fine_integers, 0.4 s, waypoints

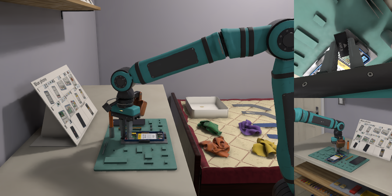R 701 -95 848, 0 1 -100, 87 -49 0, 20. Base. Camera 538 821 1274, 8 -95 -29, -100 -8 -1
70095,-9488,84816,-27111,-15792,-48,1994,0,0,0

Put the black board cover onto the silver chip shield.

68680,-12617,84518,-21352,-23033,26,1824,0,13,0
